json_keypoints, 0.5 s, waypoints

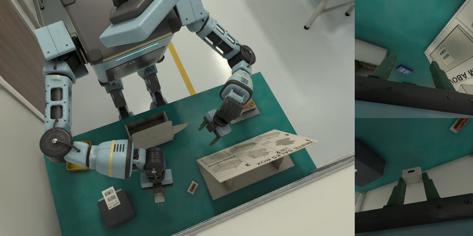R 615 -154 157, 40 -14 -90, 32 95 0, 35. L 488 141 123, 5 -39 -92, 100 9 1, 72. Base. Camera 735 -179 1242, -31 20 -93, 47 88 3
{"right": {"points": [566.6, -137.2, 265.3, 605.9, -180.1, 156.9, 623.6, -128.3, 156.6]}, "left": {"points": [482.0, 188.7, 233.6, 533.6, 145.7, 124.0, 442.0, 137.0, 123.0]}, "base": [0.0, 0.0, 0.000]}

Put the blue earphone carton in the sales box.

{"right": {"points": [567.1, -137.0, 265.1, 611.9, -163.5, 156.5, 618.4, -144.5, 156.4]}, "left": {"points": [482.4, 188.9, 233.4, 534.0, 145.8, 123.9, 442.4, 137.1, 122.8]}, "base": [5.0, 38.2, -0.285]}
